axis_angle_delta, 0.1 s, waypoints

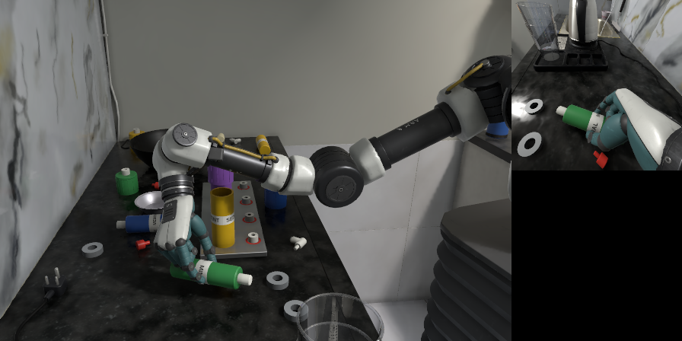R 572 -224 53, -41 23 -88, 62 78 -8, 21, tips 15 22 124, 15 71 125, 7 45 63, -10 43 56, -22 42 51. Base. Camera 687 415 503, -29 -88 -37, -95 31 0

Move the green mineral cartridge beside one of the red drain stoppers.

position: -0.4 0.3 -2.6; rotation: 0.40 -0.52 0.75 7.7; gripper: 0.5; thumb: 0.2 2.0 -0.5; index: 0.3 -2.1 -0.6; middle: 0.0 -0.1 0.1; ring: -0.1 -0.1 0.0; little: 0.1 -0.1 0.0
base: 0.0 0.0 0.0
